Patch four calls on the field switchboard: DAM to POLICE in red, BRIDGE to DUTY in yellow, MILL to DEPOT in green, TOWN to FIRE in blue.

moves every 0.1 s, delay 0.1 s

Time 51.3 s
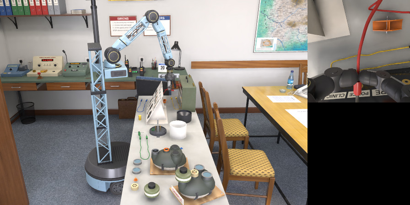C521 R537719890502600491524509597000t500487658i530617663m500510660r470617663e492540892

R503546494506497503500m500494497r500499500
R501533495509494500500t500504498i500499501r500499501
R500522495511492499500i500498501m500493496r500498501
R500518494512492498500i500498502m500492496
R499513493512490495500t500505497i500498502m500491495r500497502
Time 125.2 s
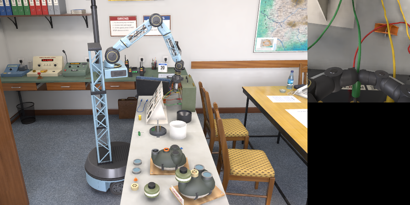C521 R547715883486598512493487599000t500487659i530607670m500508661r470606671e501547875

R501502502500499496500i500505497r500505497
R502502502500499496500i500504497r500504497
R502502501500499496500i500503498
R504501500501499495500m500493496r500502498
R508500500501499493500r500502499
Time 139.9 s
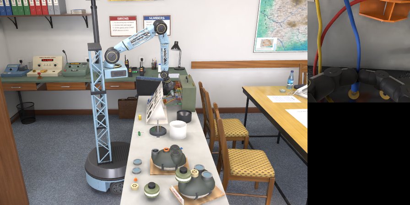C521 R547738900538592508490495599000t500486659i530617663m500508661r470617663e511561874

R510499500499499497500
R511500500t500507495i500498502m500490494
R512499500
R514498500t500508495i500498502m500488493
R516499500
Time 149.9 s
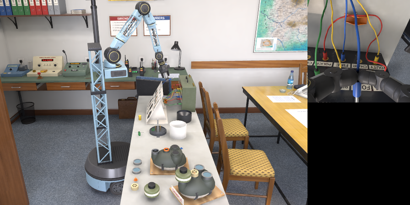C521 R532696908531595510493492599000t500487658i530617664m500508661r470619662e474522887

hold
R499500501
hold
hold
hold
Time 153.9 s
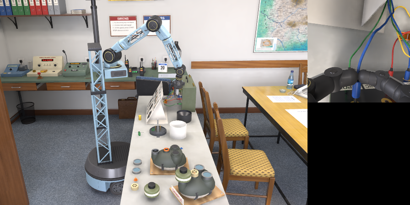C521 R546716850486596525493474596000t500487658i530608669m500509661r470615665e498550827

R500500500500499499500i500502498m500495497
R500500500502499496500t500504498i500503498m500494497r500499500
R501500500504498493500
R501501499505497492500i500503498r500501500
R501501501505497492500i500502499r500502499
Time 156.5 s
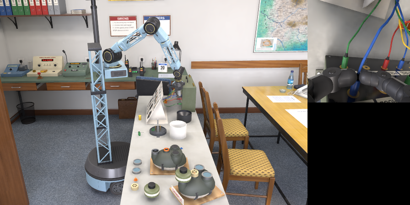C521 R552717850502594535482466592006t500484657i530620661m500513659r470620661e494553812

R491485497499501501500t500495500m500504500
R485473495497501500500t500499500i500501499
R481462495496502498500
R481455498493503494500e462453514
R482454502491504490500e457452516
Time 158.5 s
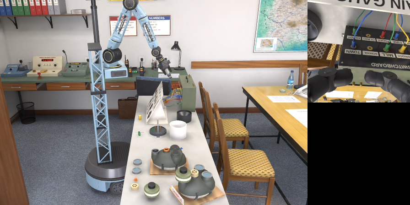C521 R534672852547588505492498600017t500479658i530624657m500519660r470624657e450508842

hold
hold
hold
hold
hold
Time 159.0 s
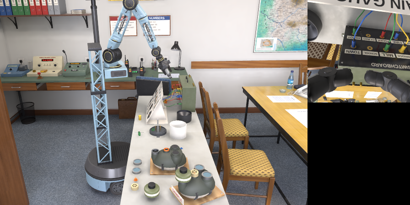C521 R534672852547588505492498600017t500479658i530624657m500519660r470624657e450508842

hold
hold
hold
hold
hold
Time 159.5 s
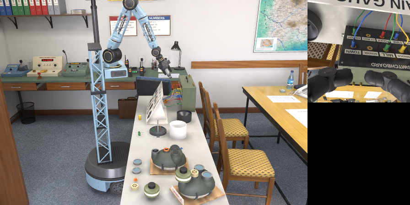C521 R534672852547588505492498600017t500479658i530624657m500519660r470624657e450508842

done
